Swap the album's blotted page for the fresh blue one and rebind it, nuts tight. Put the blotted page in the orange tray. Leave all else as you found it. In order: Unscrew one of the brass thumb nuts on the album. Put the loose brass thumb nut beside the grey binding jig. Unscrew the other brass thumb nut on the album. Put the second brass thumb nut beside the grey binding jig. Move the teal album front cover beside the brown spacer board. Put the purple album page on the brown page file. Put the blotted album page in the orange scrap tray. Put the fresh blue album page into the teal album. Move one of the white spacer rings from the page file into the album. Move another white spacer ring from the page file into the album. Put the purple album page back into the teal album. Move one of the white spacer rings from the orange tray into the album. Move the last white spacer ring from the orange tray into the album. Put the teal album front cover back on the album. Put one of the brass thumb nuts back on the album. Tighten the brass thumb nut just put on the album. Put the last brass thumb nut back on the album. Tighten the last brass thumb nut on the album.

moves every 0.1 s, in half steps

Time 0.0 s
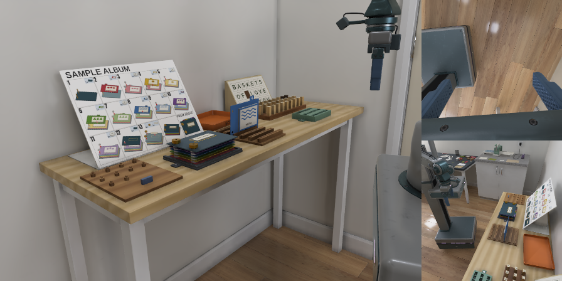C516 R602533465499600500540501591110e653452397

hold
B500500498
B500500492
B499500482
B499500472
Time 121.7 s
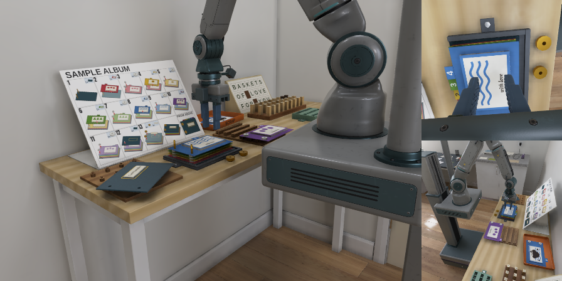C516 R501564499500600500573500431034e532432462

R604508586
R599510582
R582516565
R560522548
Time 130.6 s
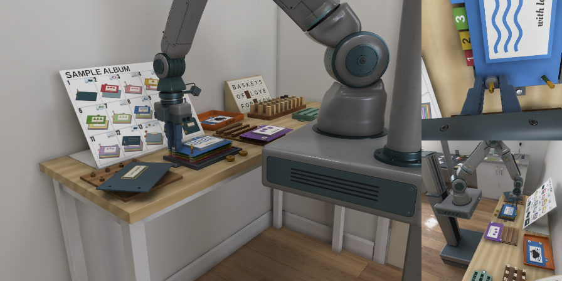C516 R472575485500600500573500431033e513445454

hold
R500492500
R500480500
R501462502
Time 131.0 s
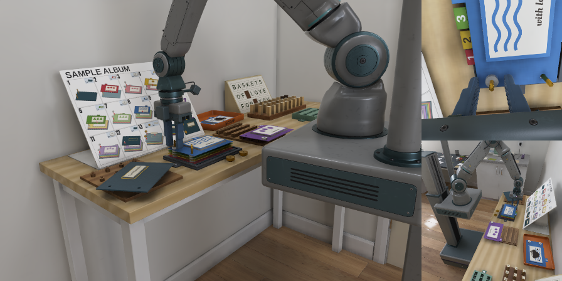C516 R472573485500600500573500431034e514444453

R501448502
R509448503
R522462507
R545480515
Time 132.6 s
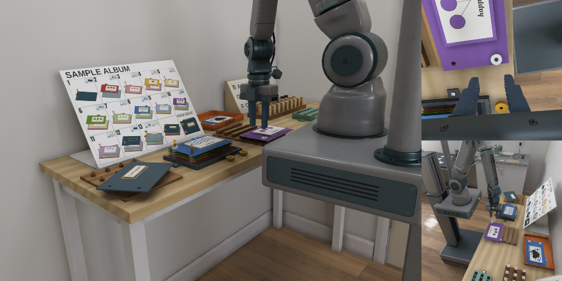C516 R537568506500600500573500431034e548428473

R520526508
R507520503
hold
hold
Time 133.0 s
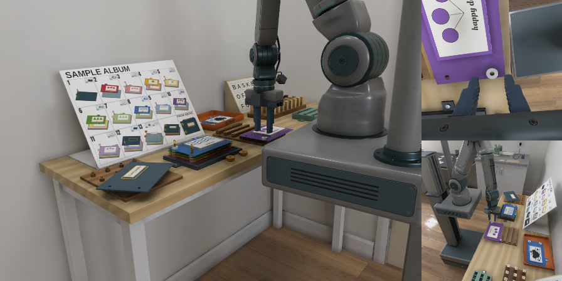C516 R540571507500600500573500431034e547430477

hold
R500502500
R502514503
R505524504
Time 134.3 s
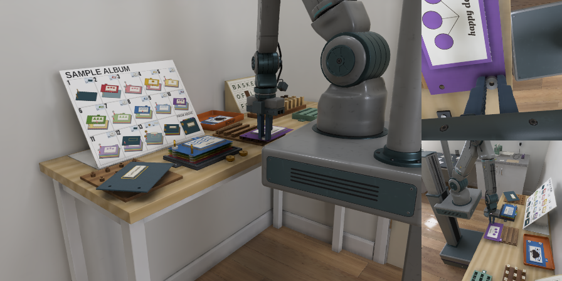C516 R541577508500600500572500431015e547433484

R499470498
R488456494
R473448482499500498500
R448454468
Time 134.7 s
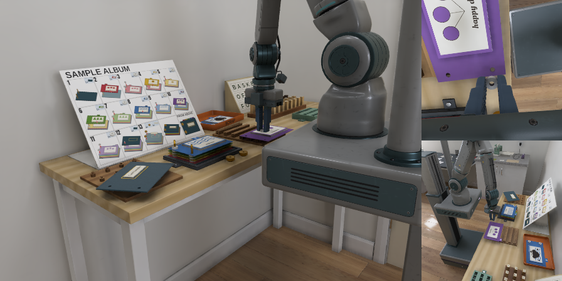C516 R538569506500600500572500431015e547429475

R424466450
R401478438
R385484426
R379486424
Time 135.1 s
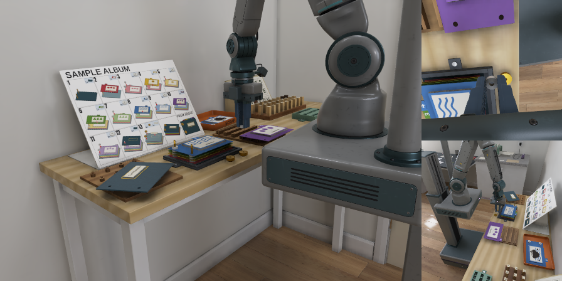C516 R520564495500600500572500431015e542427460

R378488422
R383490426
R392494432500500500500
R412504444
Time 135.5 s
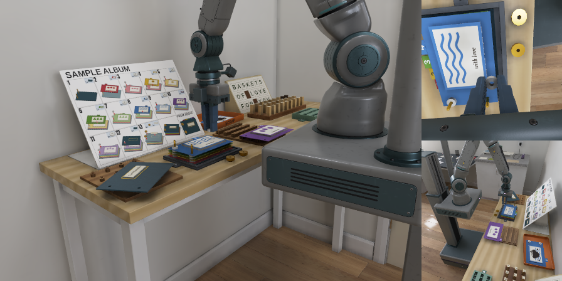C516 R496562481501600500572500431015e533430449

R437514459
R465522478
R486524490
R497518499
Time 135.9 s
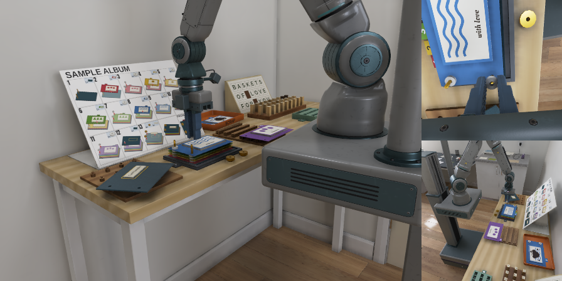C516 R487566475500600500572500431015e527433446

hold
hold
R500498500
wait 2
R500500500
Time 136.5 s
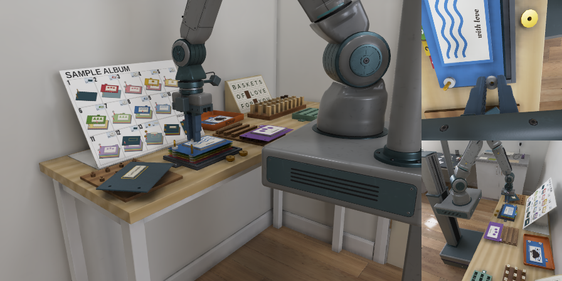C516 R487567475500600500572500431015e526434447

R498500497
R493502493
R492502491
R492504491
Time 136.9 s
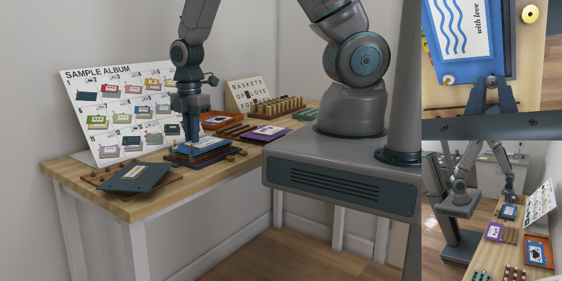C516 R486567474500600500572500431015e525434446

R495506493
R498510497
R500512500
R501512502
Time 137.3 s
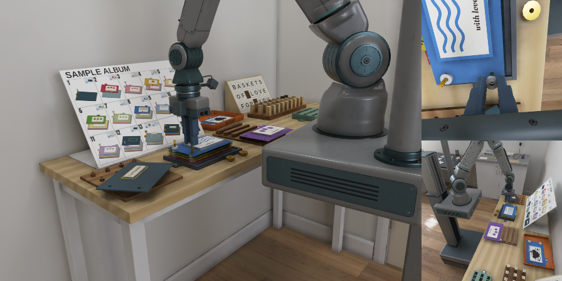C516 R485569473500600500572500431015e524435446

R500512500
R500512500
R500512500
R500512500
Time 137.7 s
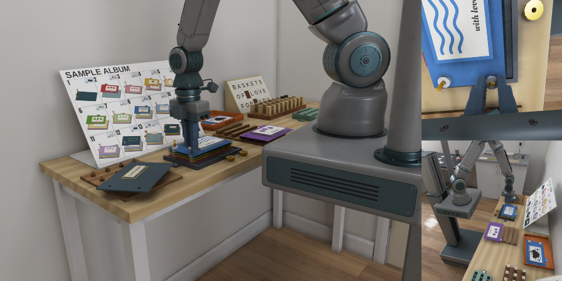C516 R485571473500600500572500431015e522437447

R500512500
R500500500
hold
hold
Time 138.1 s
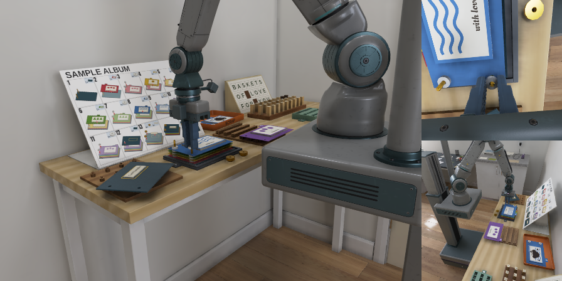C516 R485571473500600500572500431015e522437447

hold
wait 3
R502500499
R503500501
R503502501
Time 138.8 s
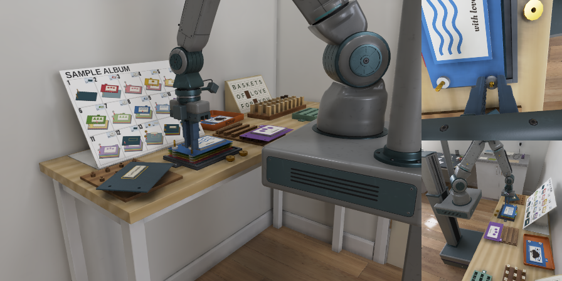C516 R485571473500600501572500431015e522437447

hold
R500504500
R500506500
R500510500
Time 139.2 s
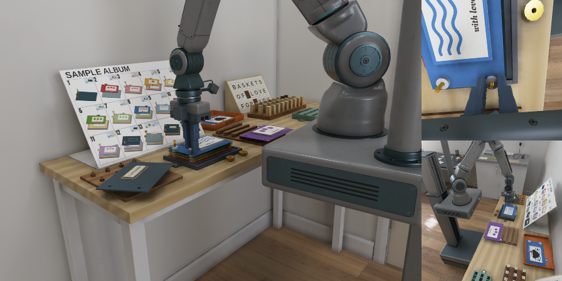C516 R485572473500600500572500431015e521437447

R500510500
R500512500
R500512500
R500510500
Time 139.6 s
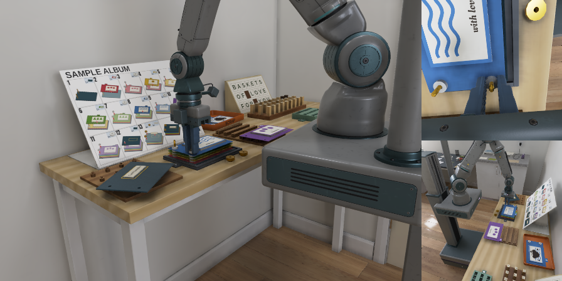C516 R485574473500600501572500431015e520438448

hold
hold
R500500500500500500519
hold
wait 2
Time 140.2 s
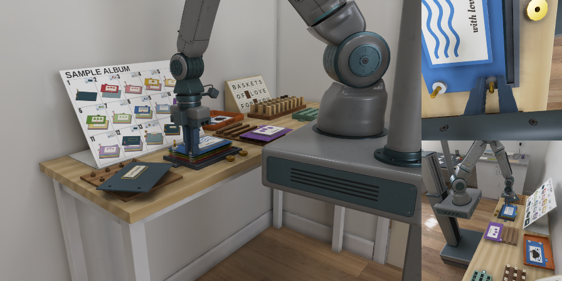C516 R485575473500600501572500431020e519439448

hold
hold
R500496500
R500484500
R500470500
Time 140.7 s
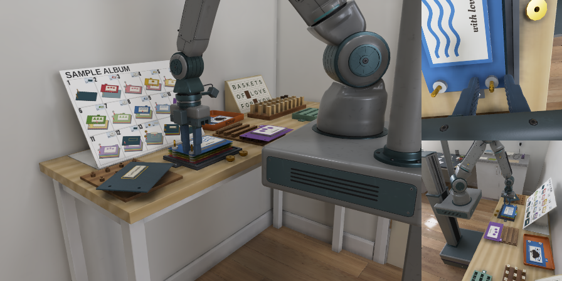C516 R485574473500600501572500431034e520438447

R501456502498500501500
R506454505
R517462515
R533476530500498500540
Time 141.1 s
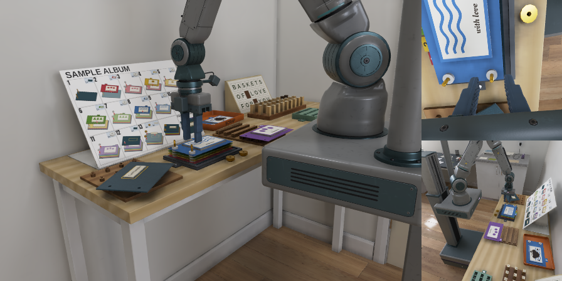C516 R487566474500600500572500431034e527433446

R555486552500498500540
R576494571500498500540
R591500585500498500522
R598502592
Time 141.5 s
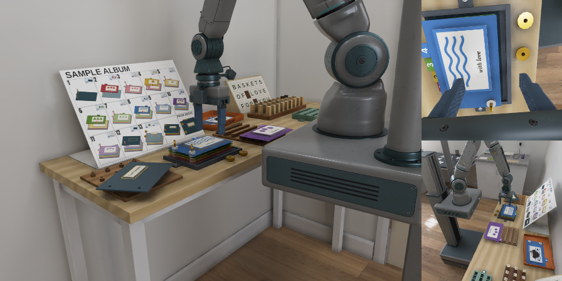C516 R501564487499600500574500432074e534430454

R602504595500498500500
R602504595
R602502595502498499500
R600504591502498499500
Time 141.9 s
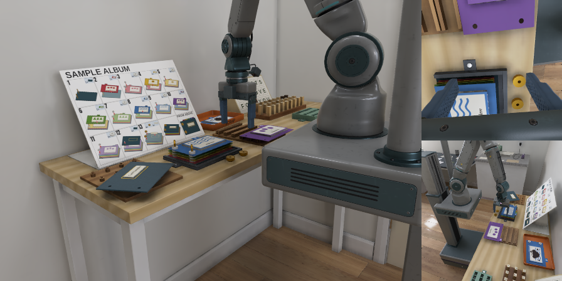C516 R521564505499600500574500433092e541429467

R594506586
R582512577500498500500
R566520559
R545528540
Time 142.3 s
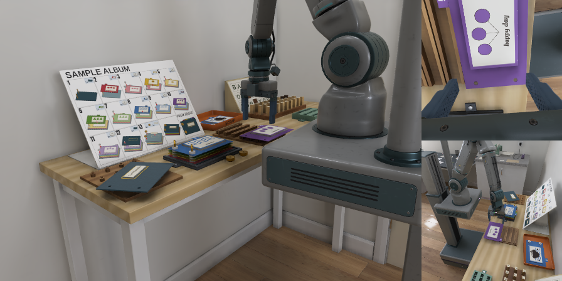C516 R539567520499600499575500434092e547431479

R521530520
R506528505
hold
R500506500
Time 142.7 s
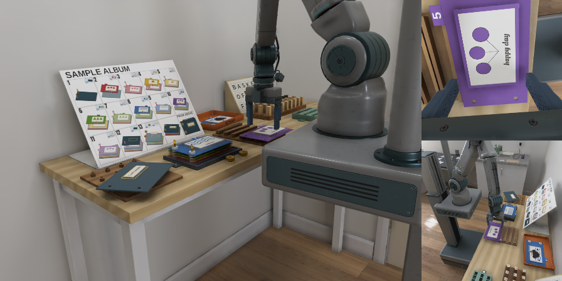C516 R541572523500600500575500434092e547434485

hold
hold
R501504502
R504512502
R505520504500498500500
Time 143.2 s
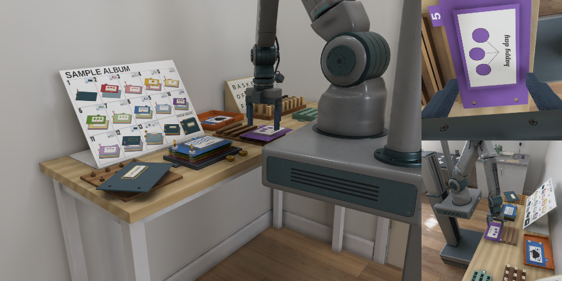C516 R542573523500600500575500434092e547434486

R505524504
R501522502
R500516500
R500508500
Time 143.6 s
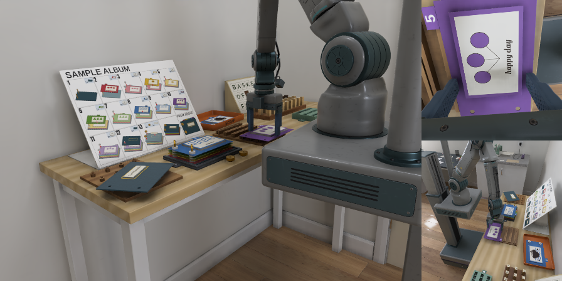C516 R542577524500600500576500435092e546437490

R500504500500500500460
R500500500500500500460
R500500500500500500460
R500500500500500500490
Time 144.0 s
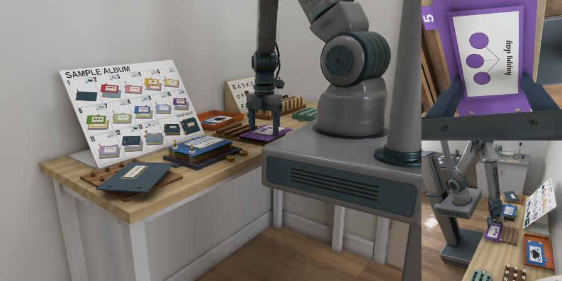C516 R542578524500600500576500435079e546437491

R500498500500500500490
R500490500500500500490
R499480498
R490470492
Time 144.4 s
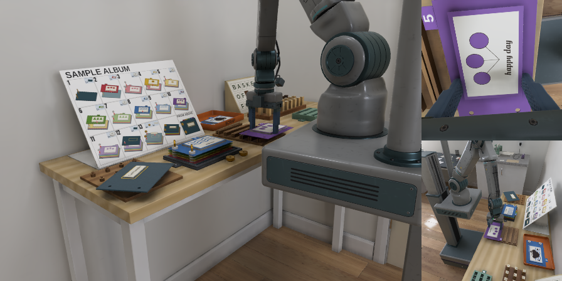C516 R542575523500600500576500435079e546436489

R478462486
R459456473500502500500
R443456460
R425464448
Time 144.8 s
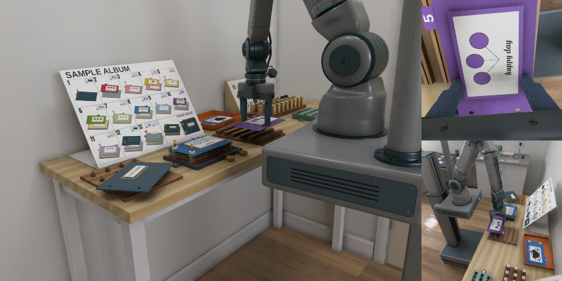C516 R533567517500600500575500434079e545431478

R411474442499502498500
R402486436
R397496433500502500500
R395502429500502500500
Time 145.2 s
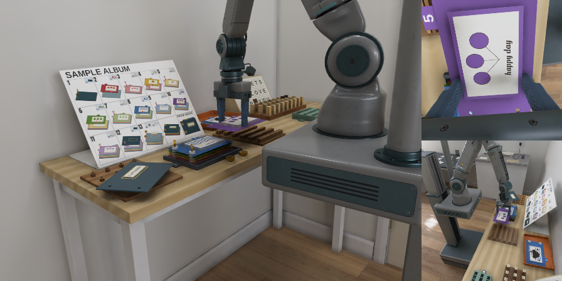C516 R513564505500600500574500433079e538430466

R396502431500504500500
R403502434
R413502441
R428506453
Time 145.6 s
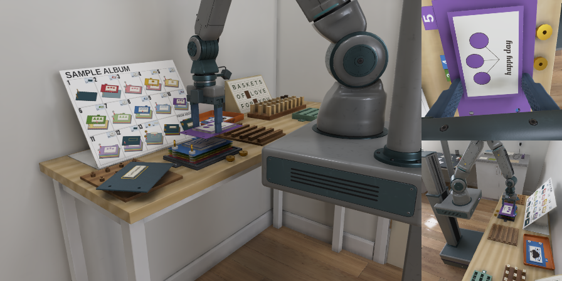C516 R494565492500600500573500432079e529433457

R446508464
R468510478500502500500
R486510490
R494508499
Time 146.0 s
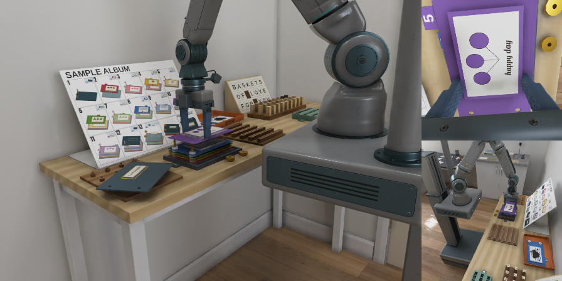C516 R488567488501600500573500431079e524436453

hold
R500500500
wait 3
R500502500500498500500
R500504500
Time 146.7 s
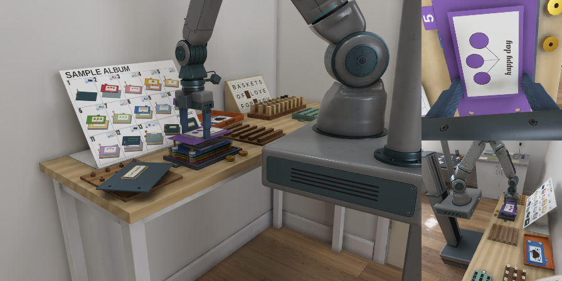C516 R488567488500600500573500432079e524436454

R500508500
R500512500
R501514502
R501512502
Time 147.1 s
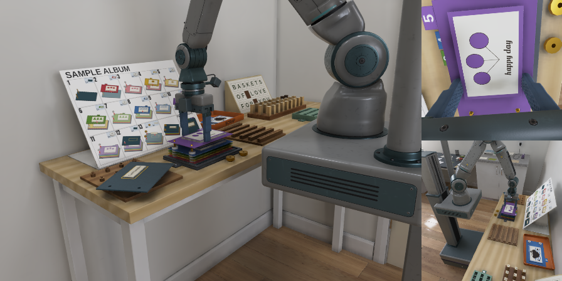C516 R488570489501600500573500432079e522437454

R500510500
R501512497
R500512500
R500512500
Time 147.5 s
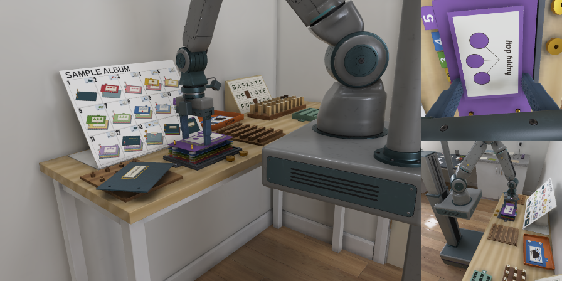C516 R488572489501600500573500432079e521438455

R500510500
hold
hold
hold
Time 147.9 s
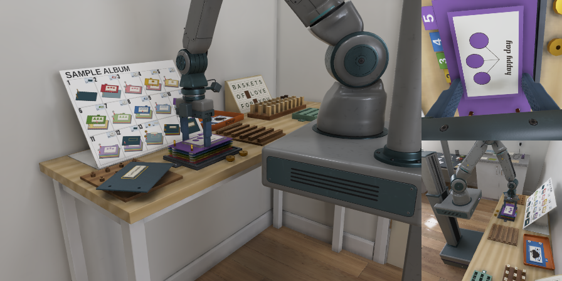C516 R488573488500600500573500432079e520439456

hold
R500500500498500501513
hold
R501500502500500500500
hold
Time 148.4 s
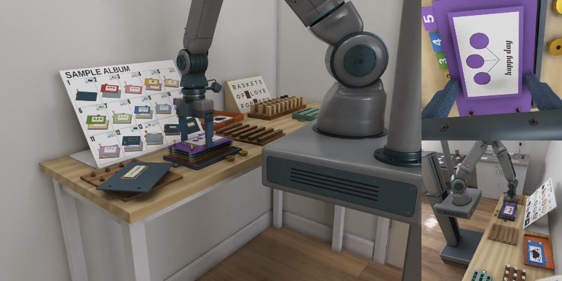C516 R488573489500600500573500432092e520439456

R500492500
R500480500
R501466502
R501460504500498500500
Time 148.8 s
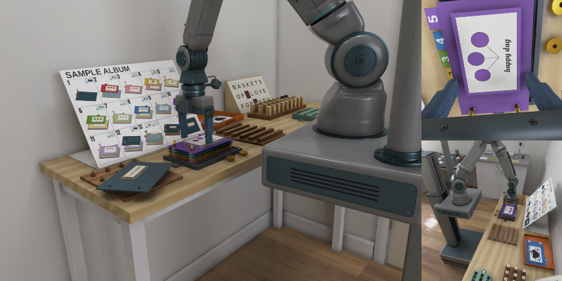C516 R488570489500600500573500432092e523437455

R504460519500492500500
R508468543500482500500
R513474574500470500460
R516478603500458500460
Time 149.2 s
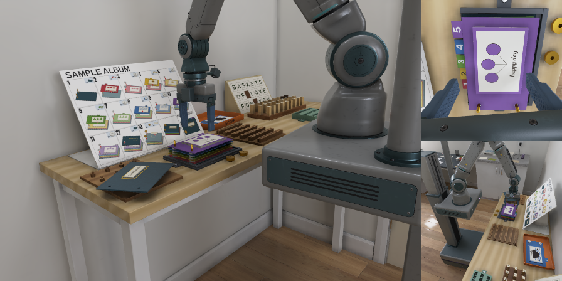C516 R489563496500600500581500441077e527434458

R520480623501450502460
R522482633500444500482
R523482635500444500500
R522482636500444500500
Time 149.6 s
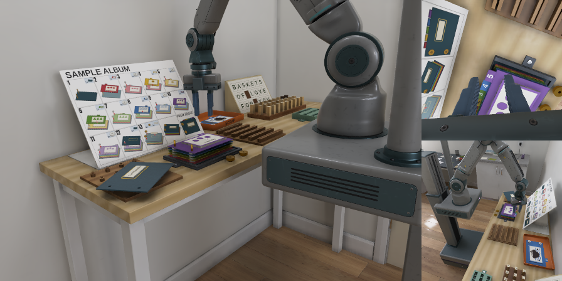C516 R493559522500600499597500474034e530437473

R523484635501442502500
R523484635501442502500
R521492629501444502500
R518508617502446499500
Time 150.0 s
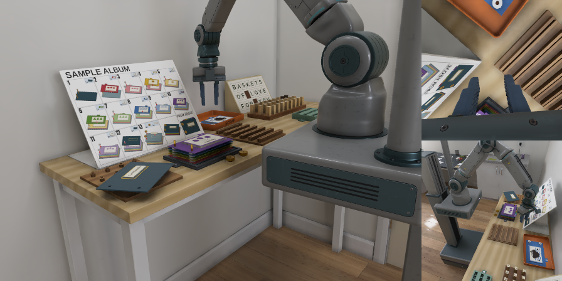C516 R498556549500600499599501514034e534443489

R507526605502446499500
R488538598500446500500
R466544594501446502500
R444548590501446502500
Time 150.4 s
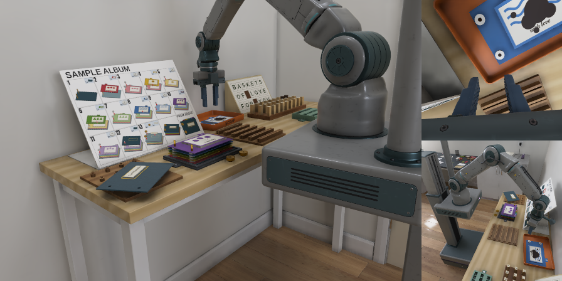C516 R496563570500600499587500550034e533457505

R437550578501452502500
R446550562501464502500
R464544540503476501500
R482536520503488501500
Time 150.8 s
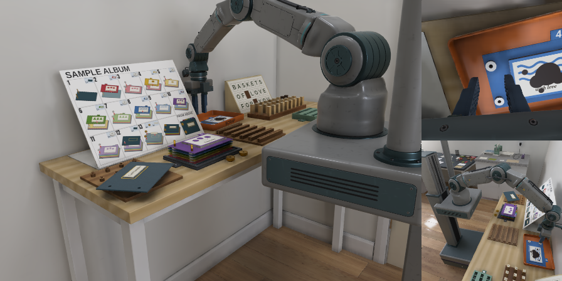C516 R486573583500600499570501571034e529477515

R492524506
hold
R500502500500500500500
hold
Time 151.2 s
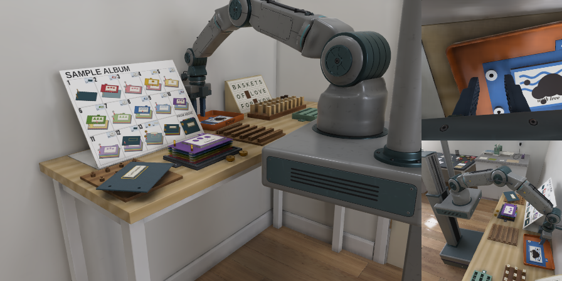C516 R485576583500600500569500573034e528480516

hold
R499514498
R497526499
R497534499
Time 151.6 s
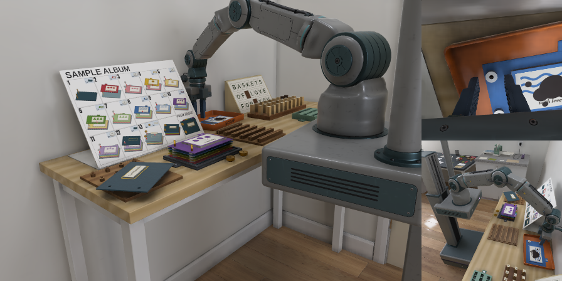C516 R485579583500600500569500573034e528481517

R499528498
R501518497
R500506500500500500466
hold
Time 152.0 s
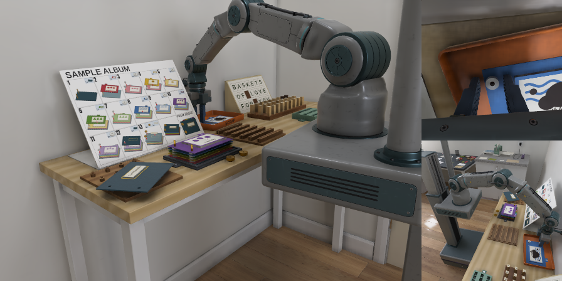C516 R485583583500600500569500573017e527484517

hold
hold
R500496500
R500484500
R502468499
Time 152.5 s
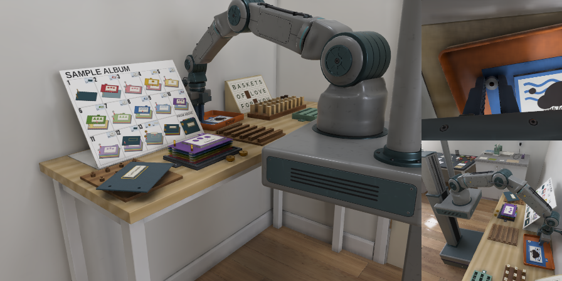C516 R485581583500600500569500573016e528483517

R508450490
R519440475
R535438449
R550446429
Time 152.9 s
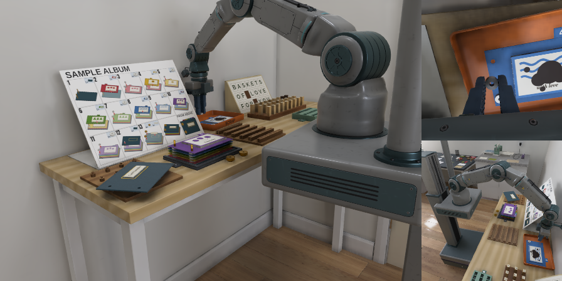C516 R488571578500600500569500573016e530470513

R556460420
R551472426
R533486436
R515492441
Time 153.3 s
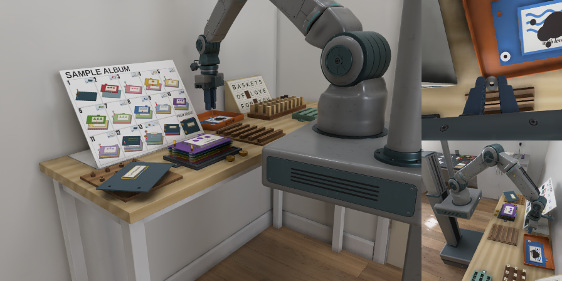C516 R498564563500600500569500573016e536453503

R491496424
R470496401
R454494378
R447494368
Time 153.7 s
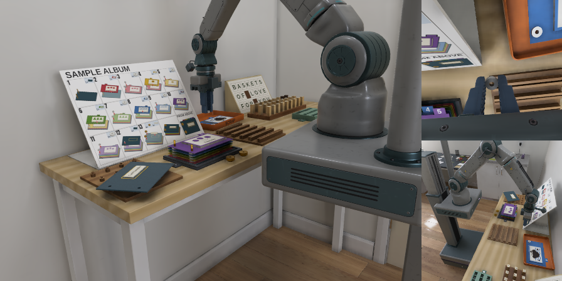C516 R493563545500600500569500573016e534445493

R446494362
R446494362
R446494362
R444494364
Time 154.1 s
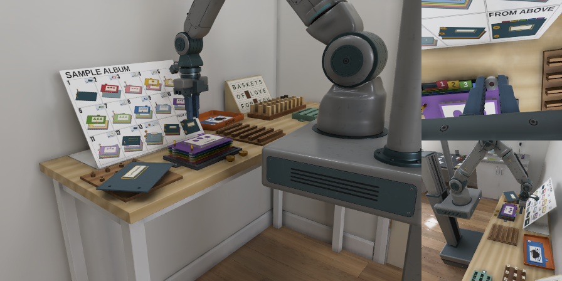C516 R482562517500600500569500572016e530439478

R446494367
R450498376
R460508401
R471518427
